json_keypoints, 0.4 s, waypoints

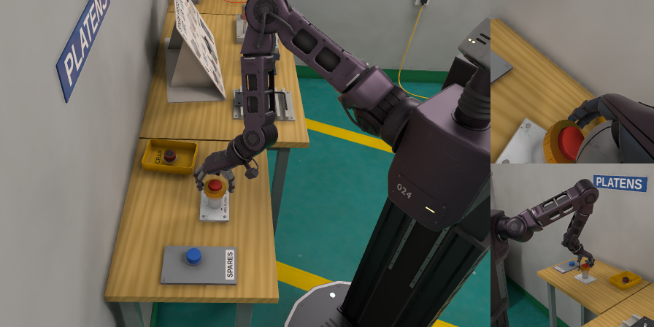R 326 -393 926, -1 0 -100, 69 -73 0, 63, tips 13 2 105, 20 77 105, 5 77 105, -8 33 56, -18 33 50. Base. Camera 794 210 1758, -49 -52 -70, -77 64 6
{"arm": {"points": [326.9, -393.4, 1046.4, 297.7, -363.2, 926.6, 354.6, -423.6, 926.2], "thumb": [12.8, 1.6, 104.7], "index": [20.5, 77.3, 105.4], "middle": [5.3, 77.0, 105.4], "ring": [-8.1, 33.5, 55.8], "little": [-18.0, 32.9, 50.3]}, "base": [0.0, 0.0, 0.000]}

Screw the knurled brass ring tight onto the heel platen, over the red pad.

{"arm": {"points": [328.8, -394.3, 1045.9, 299.9, -363.9, 926.0, 356.5, -424.8, 925.8], "thumb": [12.8, 1.7, 104.7], "index": [20.5, 77.1, 105.4], "middle": [5.0, 76.4, 105.4], "ring": [-8.1, 33.4, 55.8], "little": [-18.3, 33.3, 49.8]}, "base": [-0.1, 0.0, 0.000]}
